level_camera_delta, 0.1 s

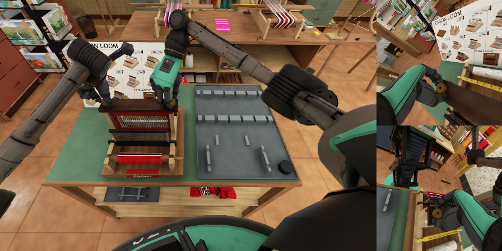R -54 386 406, 0 100 2, -49 2 -87, 23, tips 15 27 125, 24 66 126, 6 65 126, -10 40 66, -21 39 60. L -271 386 405, 1 100 0, 77 -1 -64, 24, tips 14 -27 124, 24 -66 125, 6 -65 125, -10 -40 66, -22 -39 59. Base. Head -20 51. Camera 1427, 1 79 62, 100 -1 0

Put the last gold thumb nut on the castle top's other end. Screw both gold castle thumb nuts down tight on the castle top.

R500500499500526499484t500506499i500497500m500498498r500500500l500500500 L499500499499526502497t500501500i500503500m500503500r500500499l500500500 B500500500 E500500
